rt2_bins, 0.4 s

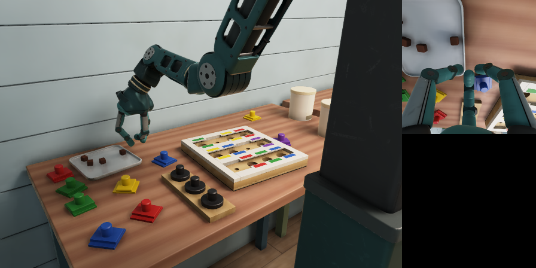R 531 147 58, 0 -1 -100, -28 -96 1, 19, tips 0 -22 152, 18 11 153, 9 -5 135. Base. Camera -286 366 411, 82 -43 -37, -46 -89 0

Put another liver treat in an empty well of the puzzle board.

0 154 156 114 128 128 135 223 128 128 128 128 128 128 128 128 128 128 128 128
